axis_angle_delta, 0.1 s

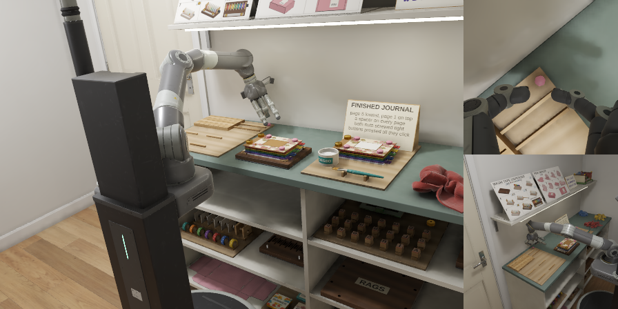R 794 129 879, 22 -22 -95, -67 -74 2, 32, tips 0 -29 158, 30 125 157, 0 26 160, -30 125 157. Base. Camera -722 -909 1435, 71 60 -37, 61 -79 -11

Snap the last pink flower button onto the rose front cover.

position: -0.1 -0.1 -0.9; rotation: 0.51 -0.82 0.28 0.3; gripper: 3.2; thumb: 0.0 0.0 0.0; index: 0.0 0.0 0.1; middle: 0.0 0.0 0.0; ring: 0.0 0.1 -0.1
base: 0.0 0.0 0.0
